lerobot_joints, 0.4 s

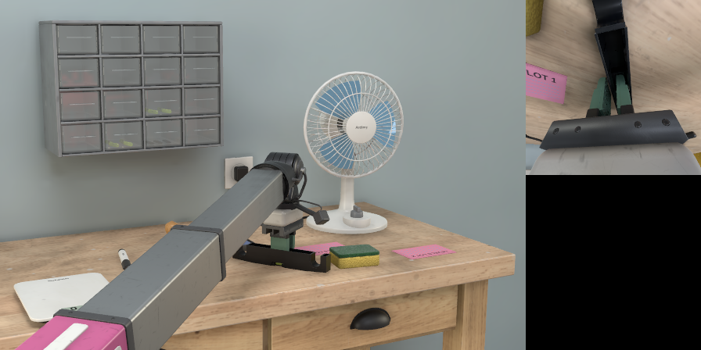R joints 1 98 292 311 0 -99 -82, 1069 -19 905, -1 0 -100, -99 16 1, 13. Camera -470 -500 1373, 93 32 -18, 32 -95 0
{"j1.pos": 1.0, "j2.pos": 98.5, "j3.pos": 291.7, "j4.pos": 311.0, "j5.pos": 0.0, "j6.pos": -98.8, "j7.pos": -81.6, "grip.pos": 14}

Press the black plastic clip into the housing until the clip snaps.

{"j1.pos": 1.0, "j2.pos": 100.7, "j3.pos": 296.0, "j4.pos": 315.0, "j5.pos": 0.0, "j6.pos": -100.8, "j7.pos": -81.6, "grip.pos": 56}
